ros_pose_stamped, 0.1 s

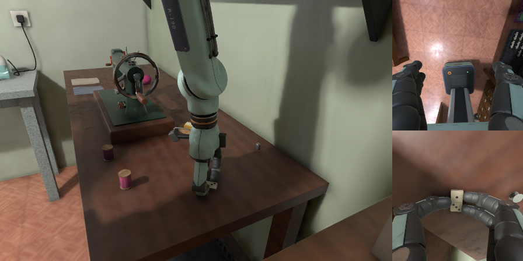R 103 -706 4, -4 -7 -100, 63 -78 3, 21, tips 0 -24 158, 15 19 160, -15 19 160. L 577 -11 213, 0 0 -100, 0 -100 0, 152, tips 0 92 177, 15 -91 178, -15 -91 178. Camera -286 -374 426, 71 -53 -46, -59 -81 3
right_pose: {position: {x: 0.1033, y: -0.7061, z: 0.0038}, orientation: {x: 0.942, y: 0.333, z: -0.032, w: 0.028}}
right_gripper: {position: 0.0205}
right_thumb: {thumb_x: 0.0000, thumb_y: -0.0240, thumb_z: 0.1584}
right_index: {index_x: 0.0152, index_y: 0.0194, index_z: 0.1601}
right_middle: {middle_x: -0.0152, middle_y: 0.0188, middle_z: 0.1599}
left_pose: {position: {x: 0.5771, y: -0.0112, z: 0.2127}, orientation: {x: -1.000, y: 0.000, z: 0.000, w: 0.000}}
left_gripper: {position: 0.1523}
left_thumb: {thumb_x: 0.0000, thumb_y: 0.0921, thumb_z: 0.1766}
left_index: {index_x: 0.0152, index_y: -0.0906, index_z: 0.1780}
left_middle: {middle_x: -0.0152, middle_y: -0.0906, middle_z: 0.1780}

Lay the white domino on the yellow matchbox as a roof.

right_pose: {position: {x: 0.1034, y: -0.7062, z: 0.0038}, orientation: {x: 0.942, y: 0.333, z: -0.032, w: 0.028}}
right_gripper: {position: 0.0061}
right_thumb: {thumb_x: 0.0000, thumb_y: -0.0214, thumb_z: 0.1572}
right_index: {index_x: 0.0152, index_y: 0.0171, index_z: 0.1589}
right_middle: {middle_x: -0.0152, middle_y: 0.0167, middle_z: 0.1589}
left_pose: {position: {x: 0.5771, y: -0.0113, z: 0.2129}, orientation: {x: -1.000, y: 0.000, z: 0.000, w: 0.000}}
